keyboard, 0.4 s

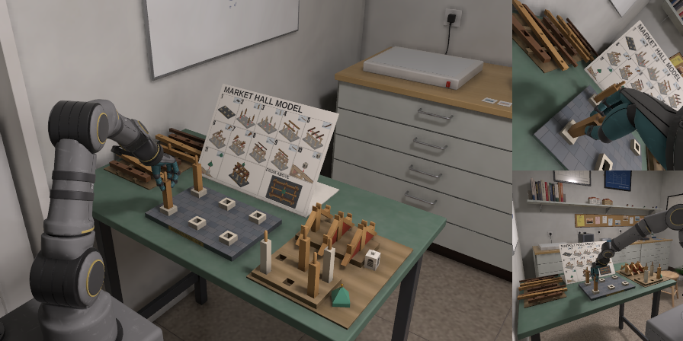R -247 699 1209, 0 100 -1, 57 1 82, 13, tips 12 25 104, 17 52 105, 3 51 106. Base. Camera 803, 0 48 88, 100 0 0

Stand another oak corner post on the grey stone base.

> w1 thumb -1 -12 3 index 0 7 2 middle -1 6 2
